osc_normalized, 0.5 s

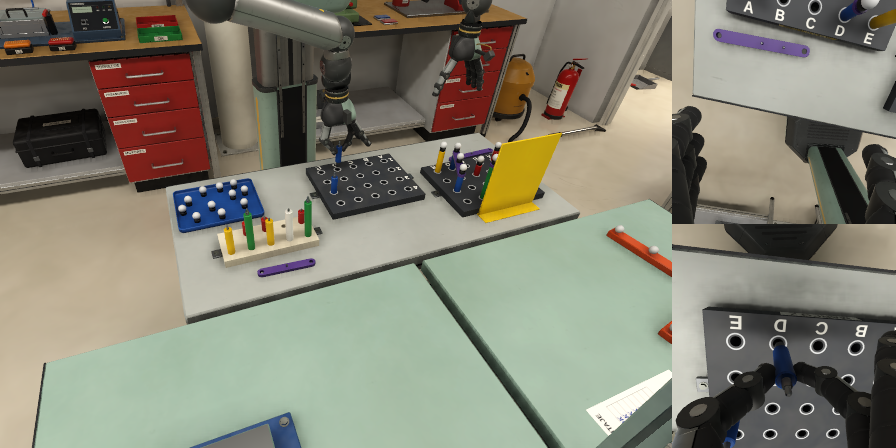R 406 -74 942, 0 9 -100, -3 100 9, 11, tips 0 -14 145, 23 83 144, 0 14 146, -23 83 144. L 414 319 1052, 0 0 -100, 0 -100 0, 126, tips 0 76 145, 23 -74 147, 0 -74 147, -23 -74 147. Base. Camera 1276 -611 1540, -64 40 -65, 50 87 4

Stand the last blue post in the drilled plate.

[0.001, -0.011, -0.150, 0.011, -0.004, 0.000, 1.00, 0.000, 0.000, 0.000, 0.000, 0.000, 0.000, 0.000, 0.000, 0.000, 0.000, 0.000, 0.000, -0.001, -0.003, 0.001, 0.000, 0.000, 0.000, -1.00, 0.000, 0.000, 0.000, 0.000, 0.000, 0.000, 0.000, 0.000, 0.000, 0.000, 0.000, 0.000, 0.000, 0.000, 0.000]
